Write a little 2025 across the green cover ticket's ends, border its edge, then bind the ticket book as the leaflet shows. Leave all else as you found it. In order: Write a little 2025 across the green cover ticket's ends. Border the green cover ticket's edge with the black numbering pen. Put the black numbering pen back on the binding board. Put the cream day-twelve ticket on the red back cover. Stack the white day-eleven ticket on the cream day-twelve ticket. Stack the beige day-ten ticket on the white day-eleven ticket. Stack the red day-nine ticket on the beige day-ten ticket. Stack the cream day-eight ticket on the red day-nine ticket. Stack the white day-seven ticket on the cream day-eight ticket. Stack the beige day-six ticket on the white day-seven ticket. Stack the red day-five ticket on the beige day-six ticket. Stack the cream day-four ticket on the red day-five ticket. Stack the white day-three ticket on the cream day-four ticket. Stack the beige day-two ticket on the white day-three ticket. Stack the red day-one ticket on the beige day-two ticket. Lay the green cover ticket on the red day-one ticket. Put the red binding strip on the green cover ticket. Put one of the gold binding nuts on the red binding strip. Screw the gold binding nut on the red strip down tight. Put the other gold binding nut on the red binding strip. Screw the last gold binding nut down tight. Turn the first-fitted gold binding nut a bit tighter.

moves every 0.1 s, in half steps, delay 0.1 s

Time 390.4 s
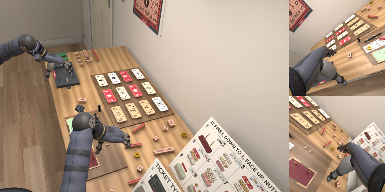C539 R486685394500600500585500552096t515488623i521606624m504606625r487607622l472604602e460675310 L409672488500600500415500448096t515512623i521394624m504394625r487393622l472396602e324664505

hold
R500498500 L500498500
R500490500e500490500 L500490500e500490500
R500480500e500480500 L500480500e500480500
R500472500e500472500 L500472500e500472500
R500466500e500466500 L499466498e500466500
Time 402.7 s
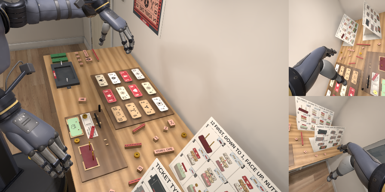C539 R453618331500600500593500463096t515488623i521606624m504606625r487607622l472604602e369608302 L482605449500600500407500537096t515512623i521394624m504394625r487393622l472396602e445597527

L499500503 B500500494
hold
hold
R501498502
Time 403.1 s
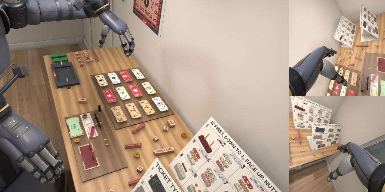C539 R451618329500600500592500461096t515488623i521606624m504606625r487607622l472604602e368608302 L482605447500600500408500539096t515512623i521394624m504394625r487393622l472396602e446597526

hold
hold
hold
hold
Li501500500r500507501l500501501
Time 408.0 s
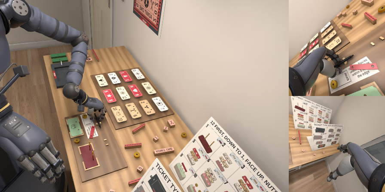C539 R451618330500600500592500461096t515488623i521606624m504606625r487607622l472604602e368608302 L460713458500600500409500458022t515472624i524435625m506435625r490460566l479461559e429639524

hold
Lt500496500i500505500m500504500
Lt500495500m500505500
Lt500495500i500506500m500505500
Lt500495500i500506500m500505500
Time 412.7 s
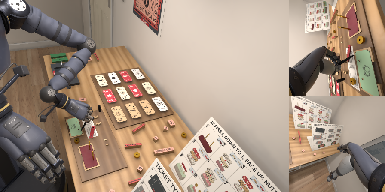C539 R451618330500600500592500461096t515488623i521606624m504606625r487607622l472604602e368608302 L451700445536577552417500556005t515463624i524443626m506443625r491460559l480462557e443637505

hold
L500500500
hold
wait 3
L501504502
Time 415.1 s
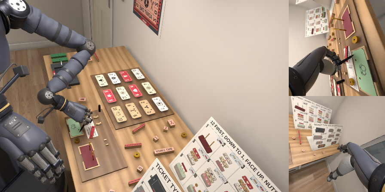C539 R451618330500600500592500461096t515488623i521606624m504606625r487607622l472604602e368608302 L450702445537577553418500558005t515463624i524443626m506443625r491460559l480462557e442638504

L499500504
L500500506
L503500508
L503500508
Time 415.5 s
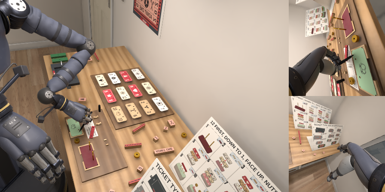C539 R451618330500600500592500461096t515488623i521606624m504606625r487607622l472604602e368608302 L450702446537577553418500558005t515463624i524443626m506443625r491460559l480462557e442638505

L502500506
hold
hold
L497500499
L495500498
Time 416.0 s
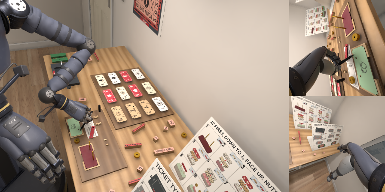C539 R451618330500600500592500461096t515488623i521606624m504606625r487607622l472604602e368608302 L450702447537576553418500558005t515463624i524443626m506443625r491460559l480462557e442638506

L495500498
L495500498
L495498498
hold
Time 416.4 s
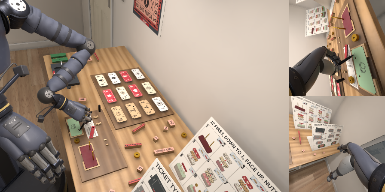C539 R451618330500600500592500461096t515488623i521606624m504606625r487607622l472604602e368608302 L449702446537577553418500558005t515463624i524443626m506443625r491460559l480462557e441638505

L499494498
L499494498
L497496491
L497500484
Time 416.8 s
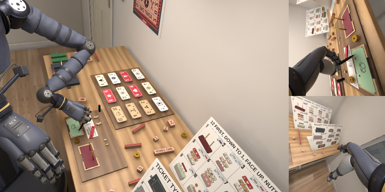C539 R451618330500600500592500461096t515488623i521606624m504606625r487607622l472604602e368608302 L449701446537576553418500558005t515463624i524443626m506443625r491460559l480462557e442638504

L498504488
L499504496
L501504502
L501504504
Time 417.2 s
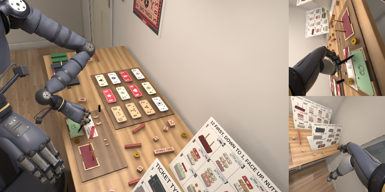C539 R451618330500600500592500461096t515488623i521606624m504606625r487607622l472604602e368608302 L448702443537576553418500558005t515463624i524443626m506443625r491460559l480462557e441639503

L501502504
L503500503
L503500503
L501500504
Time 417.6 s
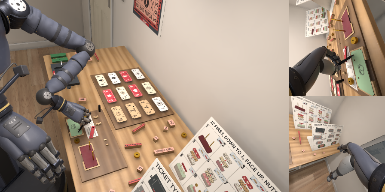C539 R451618330500600500592500461096t515488623i521606624m504606625r487607622l472604602e368608302 L449702444537576553418500558005t515463624i524443626m506443625r491460559l480462557e441639504

L499500504
L498500505
L496500506e503494501
hold
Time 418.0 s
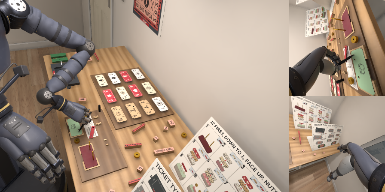C539 R451618330500600500592500461096t515488623i521606624m504606625r487607622l472604602e368608302 L449702445537577553418500558005t515463624i524443626m506443625r491460559l480462557e441638504

L497500503
L496500501
L496500499
hold
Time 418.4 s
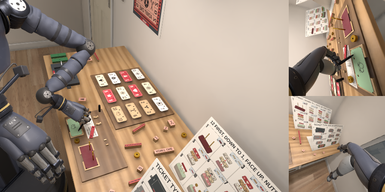C539 R451618330500600500592500461096t515488623i521606624m504606625r487607622l472604602e368608302 L448702446537576553418500558005t515463624i524443626m506443625r491460559l480462557e441638504

L499500496
L499500496
L501500496
L502500495
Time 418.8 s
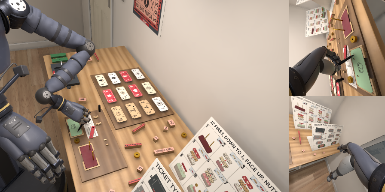C539 R451618330500600500592500461096t515488623i521606624m504606625r487607622l472604602e368608302 L448702445537576553418500558005t515463624i524443626m506443625r491460559l480462557e441639503

L502500495
L503500497
L503500497
L504500499
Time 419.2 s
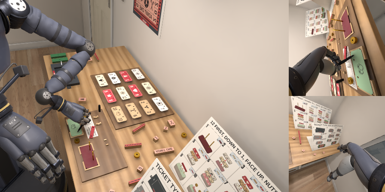C539 R451618330500600500592500461096t515488623i521606624m504606625r487607622l472604602e368608302 L448702444537576553418500558005t515463624i524443626m506443625r491460559l480462557e442639503

hold
L503500503
L503498501
L500496500
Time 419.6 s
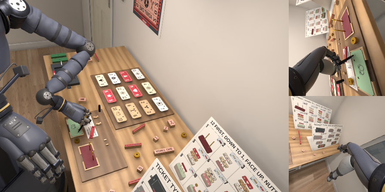C539 R451618330500600500592500461096t515488623i521606624m504606625r487607622l472604602e368608302 L449702444537576553418500558005t515463624i524443626m506443625r491460559l480462557e442638503

L497494499
L497494497
L492496496
L488498496
